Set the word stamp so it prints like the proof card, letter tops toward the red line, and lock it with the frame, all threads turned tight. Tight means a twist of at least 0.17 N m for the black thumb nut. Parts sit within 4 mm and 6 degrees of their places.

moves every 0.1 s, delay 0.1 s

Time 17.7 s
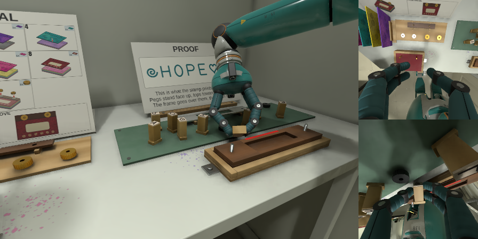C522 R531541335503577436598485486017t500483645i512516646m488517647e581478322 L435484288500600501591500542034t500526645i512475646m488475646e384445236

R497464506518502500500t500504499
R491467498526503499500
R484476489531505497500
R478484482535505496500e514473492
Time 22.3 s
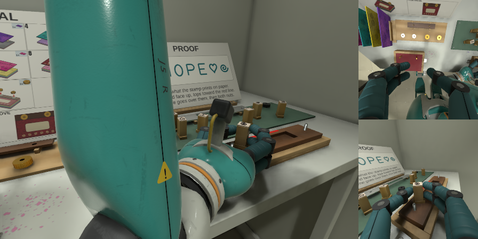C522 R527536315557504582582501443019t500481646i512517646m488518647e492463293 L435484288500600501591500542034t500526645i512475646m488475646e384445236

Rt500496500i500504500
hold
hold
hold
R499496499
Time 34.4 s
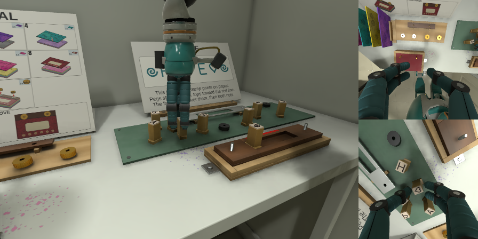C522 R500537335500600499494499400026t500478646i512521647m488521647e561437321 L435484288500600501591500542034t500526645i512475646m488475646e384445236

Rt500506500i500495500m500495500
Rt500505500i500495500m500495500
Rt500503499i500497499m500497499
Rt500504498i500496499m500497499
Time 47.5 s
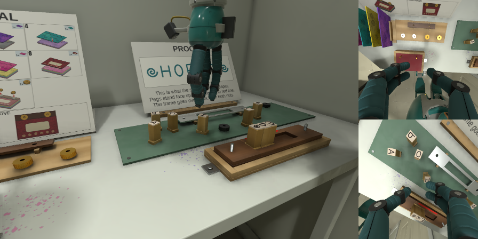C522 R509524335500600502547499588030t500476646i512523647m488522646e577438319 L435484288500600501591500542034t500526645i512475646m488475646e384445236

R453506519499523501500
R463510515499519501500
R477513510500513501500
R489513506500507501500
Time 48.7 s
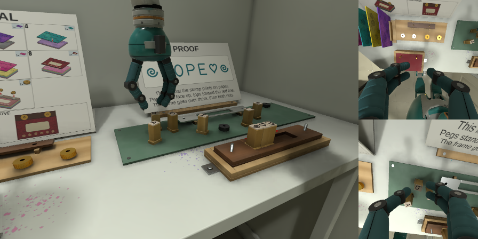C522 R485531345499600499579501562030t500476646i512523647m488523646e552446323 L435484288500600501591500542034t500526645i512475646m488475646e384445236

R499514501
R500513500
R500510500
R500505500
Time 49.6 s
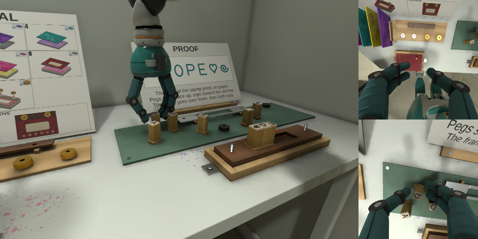C522 R485538345500600499579501562030t500476646i512523647m488523646e550449324 L435484288500600501591500542034t500526645i512475646m488475646e384445236

Rt500505500i500494500m500495500
Rt500505500i500494500m500495500
Rt500505500i500494500
Rt500502499i500497499
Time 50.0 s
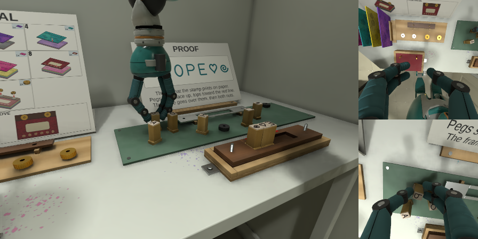C522 R485538345499600499579501562016t500483646i512516647m488515647e550449324 L435484288500600501591500542034t500526645i512475646m488475646e384445236

Rt500504498i500497498m500496498
Rt500503498m500496498
R500494500t500505498i500498499m500494498
R500483500t500504499
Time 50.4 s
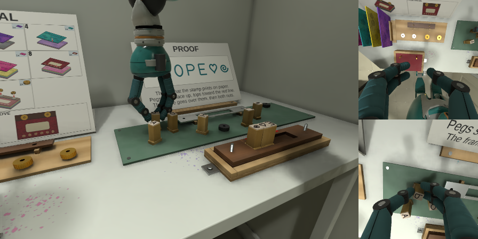C522 R485538345500600499579501562012t500484645i512512645m488515646e550449324 L435484288500600501591500542034t500526645i512475646m488475646e384445236

R504469499500504499500
R511456496501512498500
R525457492501521497500
R543472487500529495500e533474490
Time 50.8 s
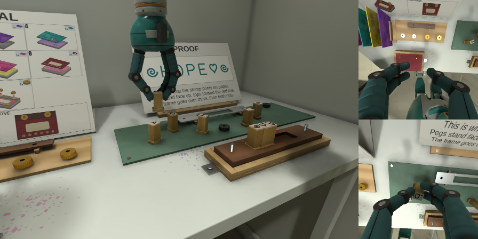C522 R488523344501600500585499552012t500484645i512511645m488515647e553442322 L435484288500600501591500542034t500526645i512475646m488475646e384445236

R556489483499533494500e541480489
R560496482498534494500e544486488
R560500482497535494500
R559499483497535494500
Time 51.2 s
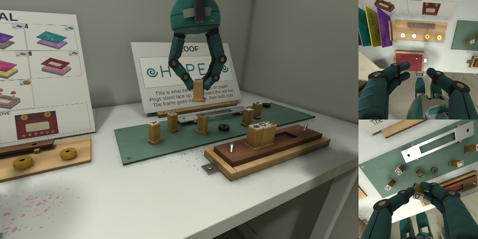C522 R513518337509600496599491505012t500484645i512511645m488515647e571433318 L435484288500600501591500542034t500526645i512475646m488475646e384445236

R560503483496534494500
R560505484496534495500
R552513485495532496500
R538525489495528497500
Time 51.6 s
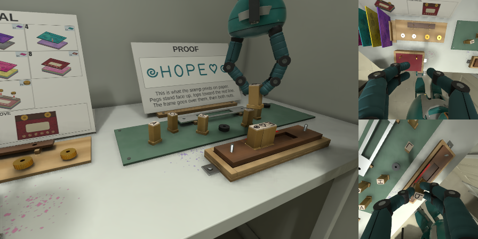C522 R538520330511598485588483456012t500484645i512511645m488515647e592434310 L435485288500600501591500542034t500526645i512475646m488475646e384445236

R522530494497520497500
R509525498498510498500
R501515500
R500507500
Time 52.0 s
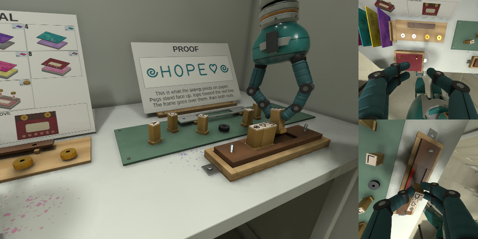C522 R546530327510597478574478437012t500484645i512511645m488515647e599439308 L435485288500600501591500542034t500526645i512475646m488475646e384445235

hold
hold
hold
R497502499501501501500
R495504497501502501500
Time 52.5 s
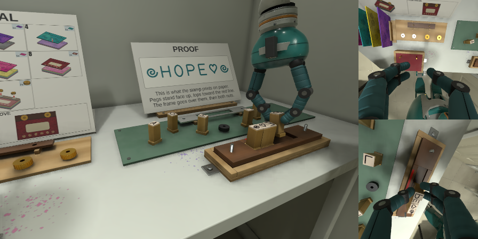C522 R546531327510597478574478437012t500484645i512511645m488515647e599440309 L435484288500600501591500542034t500526645i512475646m488475646e384445236

R496505498
R498505500
R499504501
R500502500501500501500
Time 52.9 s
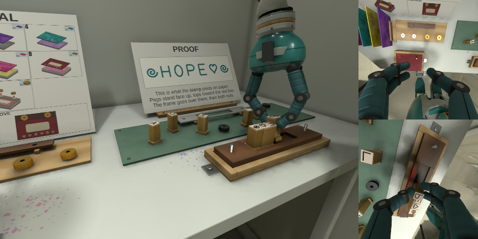C522 R545533327509597479573479435012t500484645i512511645m488515647e598440310 L435485288500600501591500542034t500526645i512475646m488475646e384445236

R500501499504500502500
R500500498507500503500
R501501496509500504500
R501502495510501505500e520506487
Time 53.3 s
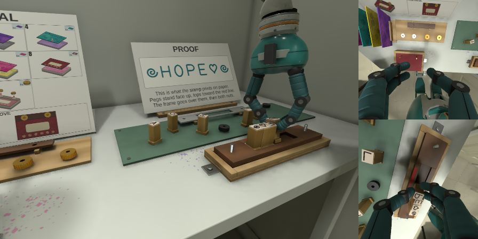C522 R545534326506599484574485434012t500484645i512511645m488515647e601440308 L435485288500600501591500542034t500526645i512475646m488475646e384445236

R501502496508501504500e518508489
R501502498506500503500
hold
R500501499
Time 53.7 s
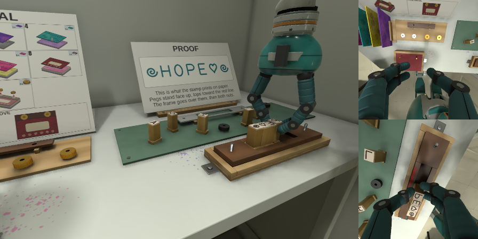C522 R545535325500600496574497433012t500484645i512511645m488515647e607443304 L435484288500600501591500542034t500526645i512475646m488475646e384445236

hold
hold
Rt500502499m500495498
R500499500t500501500m500498500
R500498500t500499500i500501500m500501500
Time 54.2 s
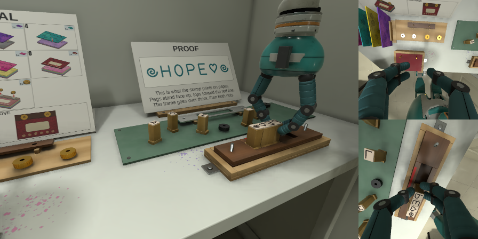C522 R545535325500600497574498433012t500484645i512511645m488515647e608443303 L435484288500600501591500542034t500526645i512475646m488475646e384445236

R500497501t500498500i500503500m500502500
R497489501t500497500i500504500m500504500
R492479503t500496500i500505500m500505500
R476476510500498500500t500494500i500508501m500506500
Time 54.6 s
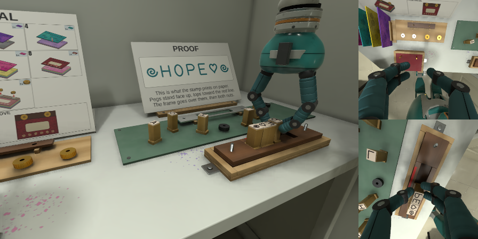C522 R545532325500600497574498433016t500482645i512513645m488517647e608442303 L435484288500600501591500542034t500526645i512475646m488475646e384445236

R458479518501495499500i500507501
R446487523501494499500i500506501
R442496524501494500500e445492528
R442500524501493501500e441497525
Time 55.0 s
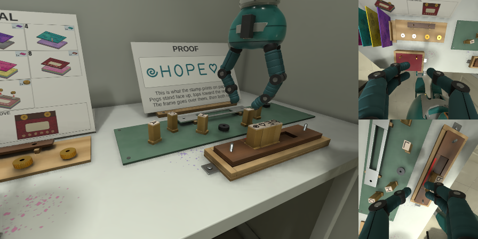C522 R529524332501600498578498437028t500477645i512521646m488522647e594438311 L434484288500600501591500542034t500526645i512475646m488475646e384445236

R443501523501493501500
R449505521501494501500
R458510517501495500500
R473513511
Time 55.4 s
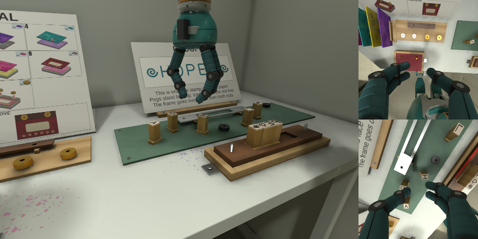C522 R505525342500600498584499445029t500476645i512522646m488523647e570439320 L435484288500600501591500542034t500526645i512475646m488475646e384445236

R487514506501499501500
R496509503501499501500
hold
hold
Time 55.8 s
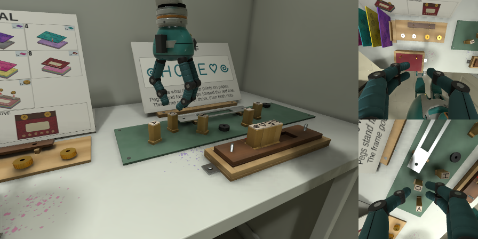C522 R497530345500600499585499448029t500476645i512522646m488523647e562443323 L435484288500600501591500542034t500526645i512475646m488475646e384445236

hold
R501505500
R501510500500500501500
R500515499
R500515500
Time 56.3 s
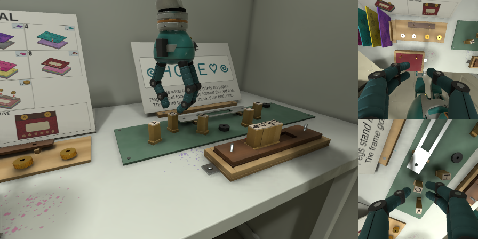C522 R497532345500600499585500448029t500476645i512522646m488523647e562444323 L435484288500600501591500542034t500526645i512475646m488475646e384445236

R500513500
R500509500
R500505500
hold
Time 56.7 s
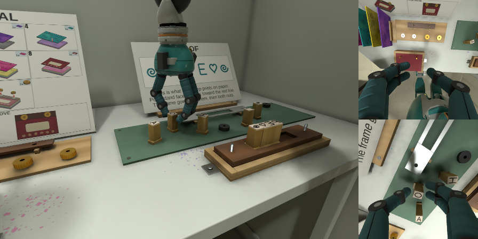C522 R497538345499600499585500448029t500476645i512522646m488523647e561447324 L435484288500600501591500542034t500526645i512475646m488475646e384445236

hold
Rt500504500i500497500m500495499
Rt500510500i500490500m500494499
Rt500507500m500494500
Rt500505500i500496500m500495500
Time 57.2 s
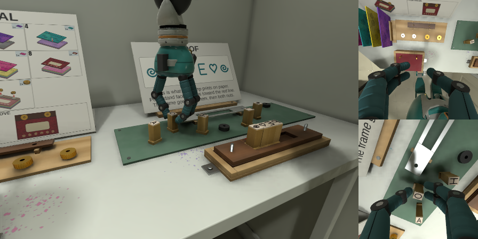C522 R497538345499600499585500448019t500482645i512517646m488519646e561447324 L435484288500600501591500542034t500526645i512475646m488475646e384445236

Rt500503500i500497500m500496500
Rt500501500i500499500m500499500
Rt500504498i500497499m500497499
hold
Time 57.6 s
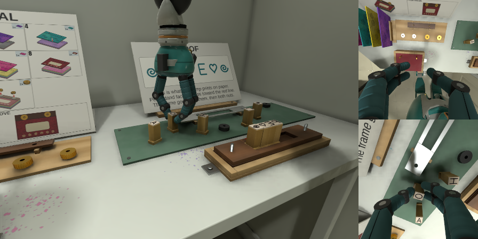C522 R497538345499600499585500448014t500484646i512513646m488516647e561447324 L435484288500600501591500542034t500526645i512475646m488475646e384445236

R500498500t500505498i500497499m500496498
R500488500t500503499
R502474499e506483495
R510460497499501499500
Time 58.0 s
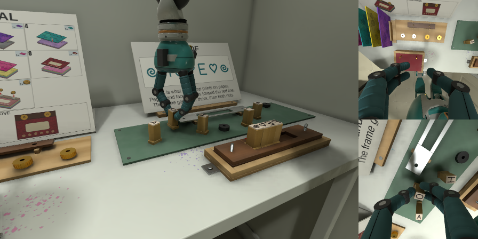C522 R497534345499600499585500448011t500486645i512511645m488516646e561446323 L435484288500600501591500542034t500526645i512475646m488475646e384445236

R521454494497503498500
R539464489495504497500
R555483483494505496500
R563495482493506496500
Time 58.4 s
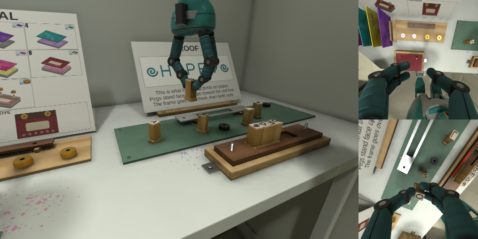C522 R510518341502600494583495444011t500486645i512510645m488516646e572437319 L435484288500600501591500542034t500526645i512475646m488475646e384445236

R564500482493506496500e549500481
R563503481493505496500
R560506482494505496500
R550519486494505496500
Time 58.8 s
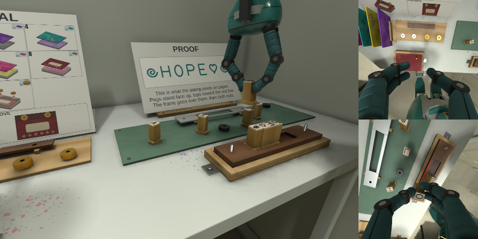C522 R537518333507599485577485438011t500486645i512510645m488516646e594437311 L435484288500600501591500542034t500526645i512475646m488475646e384445235

R535529490495504497500
R518529495496503498500
R505522499
R500511500
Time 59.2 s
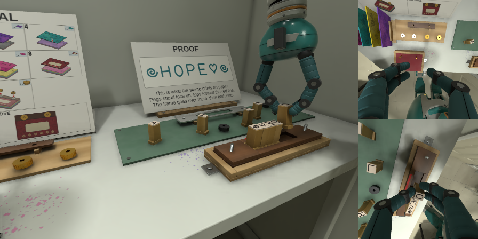C522 R550529329509597478573478435011t500486645i512510645m488516646e604442306 L435484288500600501591500542034t500526645i512475646m488475646e384445236

hold
R500500500
hold
R499501500
R496503499499500500500
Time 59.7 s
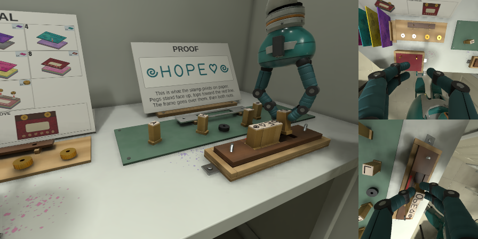C522 R550531329509597478573478435011t500486645i512510645m488516646e603443307 L435484288500600501591500542034t500526645i512475646m488475646e384445236

R494505499498500500500
R495506499
R498506500
hold
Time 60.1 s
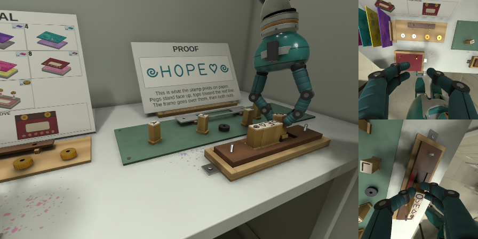C522 R548533329509597476573477436011t500486645i512510645m488516646e601444309 L435484288500600501591500542034t500526645i512475646m488475646e384445236

R499501500501500500500
R499501499504500501500
R500501498507499503500
R501501497509500505500
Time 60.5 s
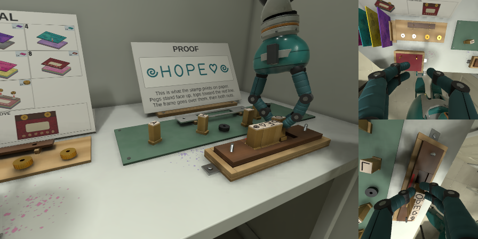C522 R548534329508598480573481435011t500486645i512510645m488516646e601444309 L435484288500600501591500542034t500526645i512475646m488475646e384445236

R501501495510500505500
R501501496508500504500
R501502497505500503500
hold
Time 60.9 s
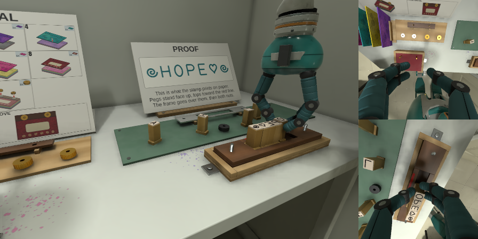C522 R548535327502600493574494433011t500486645i512510645m488516646e608444304 L435484288500600501591500542034t500526645i512475646m488475646e384445236

R500501499501500500500
R500500500
hold
hold
hold
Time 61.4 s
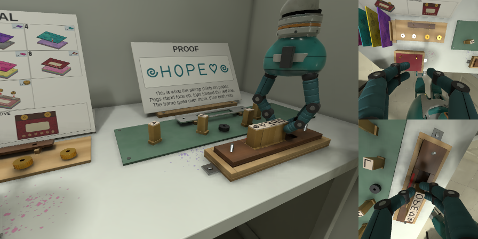C522 R548535327501600494574495433011t500486645i512510645m488516646e609444303 L435484288500600501591500542034t500526645i512475646m488475646e384445236

Rt500501500m500498500
R500499500t500501500m500499500
Rt500498500i500502500m500502500
R500497500t500497500i500503500m500503500
R499487500t500496500i500505500m500504500
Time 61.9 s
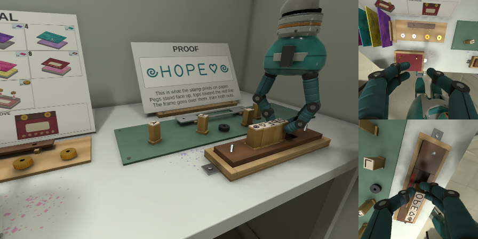C522 R548535327501600494574495433013t500485645i512511645m488518647e609444303 L435484288500600501591500542034t500526645i512475646m488475646e384445236

R495477502500498500500t500493500i500509501m500506500e499492497
R478472510501491500500t500494500i500509501m500503500
R459473519502482500500t500495500i500507501m500502500
R447484524502477501500
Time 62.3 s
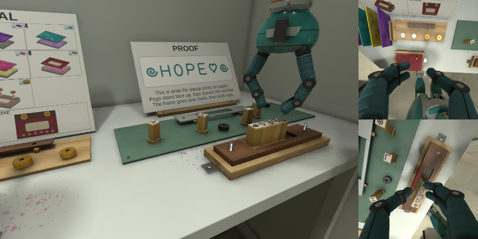C522 R542524330501600496580496441026t500478645i512519646m488523647e607441303 L435484288500600501591500542034t500526645i512475646m488475646e384445236

R443497526502477501500i500502500
R448508523501479501500i500502500
R456514519501481502500e456503520
R473518512501487502500e473505512
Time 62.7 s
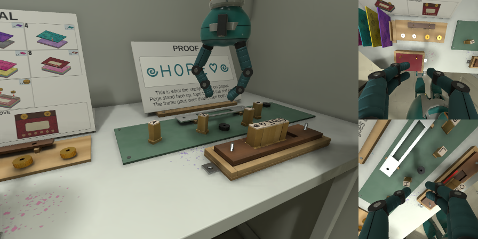C522 R519524340501600497595498470029t500476645i512522646m488523647e586439316 L435484288500600501591500542034t500526645i512475646m488475646e384445236

R489516506502493501500e487508507
R498511502501497500500
hold
hold
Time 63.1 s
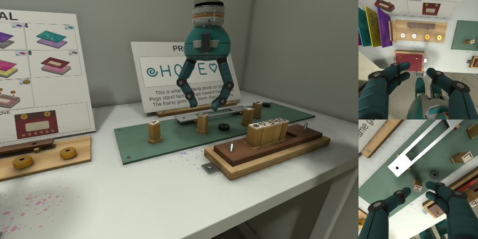C522 R514530343501600499598499480030t500476645i512523646m488523647e578441319 L435484288500600501591500542034t500526645i512475646m488475646e384445236

hold
R500505500501500501500
R499511500
R500515500
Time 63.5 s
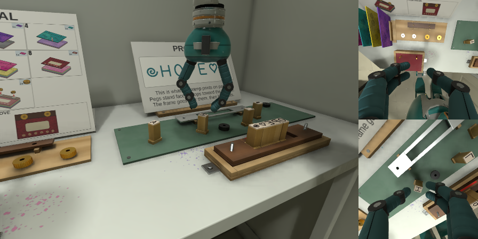C522 R514531343500600500598500480030t500476645i512523646m488523647e578442319 L435484288500600501591500542034t500526645i512475646m488475646e384445236

R500515500500500501500
R500513500
R500509500
hold
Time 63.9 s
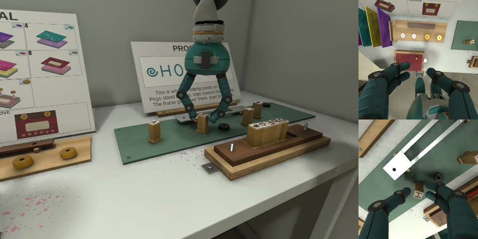C522 R513537342499600499598501480030t500476645i512523646m488523647e577445321 L435484288500600501591500542034t500526645i512475646m488475646e384445236

hold
hold
Rt500508500i500492500m500492500
Rt500501500i500499500m500499500
Rt500504499i500497499m500496499
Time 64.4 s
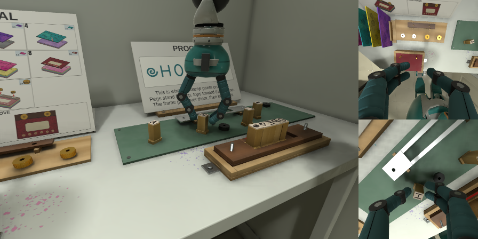C522 R513538342499600500598501480024t500479645i512520646m488520647e577445321 L435484288500600501591500542034t500526645i512475646m488475646e384445236

Rt500504500i500495500m500495500
Rt500504500i500496500m500495500
Rt500503501
R500501500t500504500i500496500m500496500
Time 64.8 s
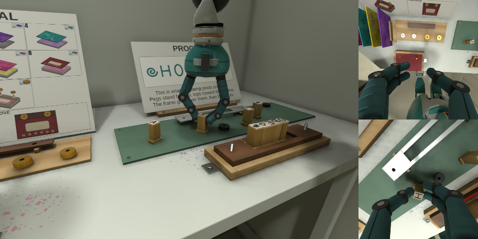C522 R513538342499600500598501480016t500483645i512516646m488516647e577445321 L435484288500600501591500542034t500526645i512475646m488475646e384445236

Rt500502499i500499499m500498499
Rt500503498i500498499m500497498
Rt500504498i500497499m500495498
R500493500t500504499m500495499
R500481500i500498500
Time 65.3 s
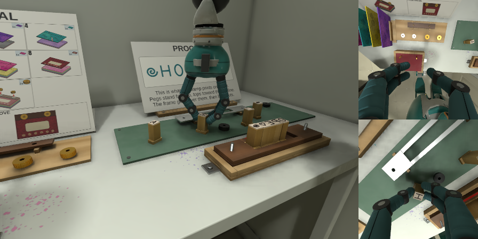C522 R513538342499600499598501480013t500484645i512513645m488515646e577445321 L435484288500600501591500542034t500526645i512475646m488475646e384445236

R505466498499503499500
R515454496498508497500e514478488
R530458491496513495500
R548475485494517494500
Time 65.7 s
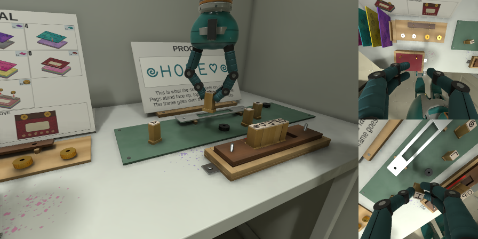C522 R518522341501600498596498473012t500485645i512512645m488515647e581439317 L435484288500600501591500542034t500526645i512475646m488475646e384445236

R561492482493519494500
R564500482493519494500
R557511484492519494500
R543525487492517495500
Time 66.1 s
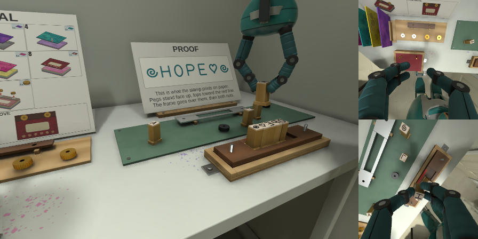C522 R544519334508599487584486448012t500485645i512512645m488515647e599439308 L435484288500600501591500542034t500526645i512475646m488475646e384445235

R527530492495512497500
R512527497498506498500
R502517499499502499500
R500507500
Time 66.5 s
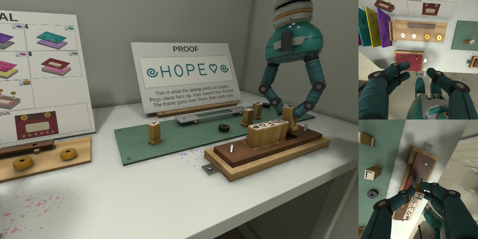C522 R554530330509597479575479437012t500485645i512512645m488515647e606443305 L435484288500600501591500542034t500526645i512475646m488475646e384445235

hold
hold
R497503499500501500500e494497503
R494506499499501500500
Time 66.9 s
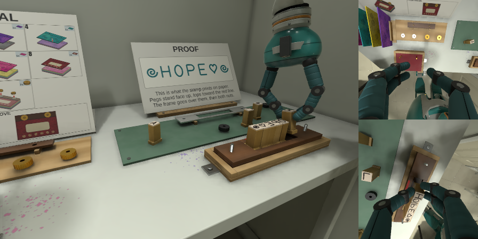C522 R553531331509597479574479436012t500485645i512512645m488515647e605444306 L435484288500600501591500542034t500526645i512475646m488475646e384445236

R495505500
R498505500
hold
R500501500501501500500
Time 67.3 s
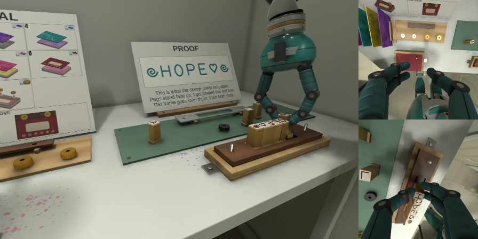C522 R552533330509597478574478436012t500485645i512512645m488515647e603443307 L435484288500600501591500542034t500526645i512475646m488475646e384445236

R499501499504501502500
R500501498507500503500
R501501496509499504500
R501501495510500505500
